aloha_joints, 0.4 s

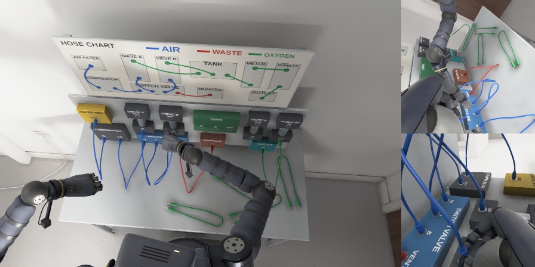R joints 48 36 -56 108 34 -53 -31, 611 -85 216, 72 -16 -67, 21 98 0, 2, tips 16 33 124, 16 55 125, 7 45 63, -10 43 56, -22 42 51. L joints 74 80 -55 127 117 -67 -62, 405 226 370, 42 -8 -90, 18 98 0, 18, tips 15 -23 125, 15 -71 125, 6 -43 74, -10 -41 66, -21 -39 60. Torso joints 815. Base. Camera 54 -120 1442, 41 -7 -91, -18 -98 -1
[1.300, 1.396, -0.955, 2.221, 2.043, -1.166, -1.074, 0.19, 0.015, -0.023, 0.125, 0.015, -0.071, 0.125, 0.006, -0.043, 0.074, -0.010, -0.041, 0.066, -0.021, -0.039, 0.060, 0.844, 0.631, -0.978, 1.886, 0.598, -0.924, -0.546, 0.02, 0.016, 0.033, 0.124, 0.016, 0.055, 0.125, 0.007, 0.045, 0.063, -0.010, 0.043, 0.056, -0.022, 0.042, 0.051, 0.815, 0.000, 0.000, 0.000]

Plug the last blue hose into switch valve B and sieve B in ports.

[1.300, 1.384, -0.958, 2.213, 2.036, -1.169, -1.070, 0.19, 0.015, -0.023, 0.125, 0.015, -0.071, 0.125, 0.006, -0.043, 0.074, -0.010, -0.041, 0.066, -0.021, -0.039, 0.060, 0.863, 0.628, -0.979, 1.823, 0.627, -0.888, -0.586, 0.00, 0.018, 0.062, 0.111, 0.022, 0.025, 0.109, 0.007, 0.045, 0.063, -0.010, 0.043, 0.056, -0.021, 0.042, 0.051, 0.815, 0.000, 0.000, 0.000]
